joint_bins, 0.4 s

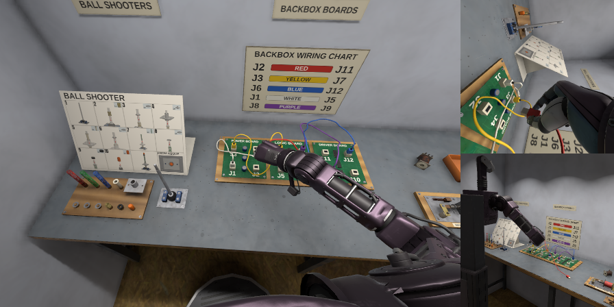R joints 7 49 -28 109 35 -27 -40, 501 -199 970, 69 -17 -70, 38 91 16, 4, tips 13 28 104, 13 51 105, 6 38 53, -9 35 48, -18 35 43. Torso joints 813. Base. Camera 122 -17 1525, 58 -11 -81, -19 -98 0

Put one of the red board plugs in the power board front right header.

143 122 95 93 125 162 95 0 128 128 128 128 128 128 128 128 128 128 128 128 128 128 128 128 128 128 128
